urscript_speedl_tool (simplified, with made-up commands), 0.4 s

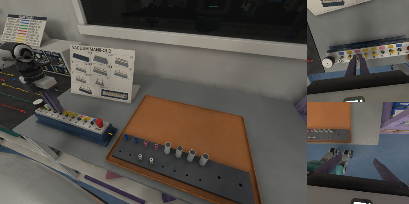R 389 130 -15, 0 100 0, 89 0 -45, 128. L -440 423 425, 0 100 0, 95 0 -32, 12. Base. Head 27 42. Camera 535, 0 67 74, 100 0 0

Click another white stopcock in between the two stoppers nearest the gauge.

right: speedl(in_tool([0.000, 0.000, 0.000, 0.00, 0.00, 0.00]), a=5)
right: rq_move(0)
left: speedl(in_tool([0.000, 0.000, 0.020, 0.00, 0.00, 0.00]), a=5)
left: rq_move(255)
set_base([0.000, 0.000, 0.000])
set_head([0.00, 0.00])
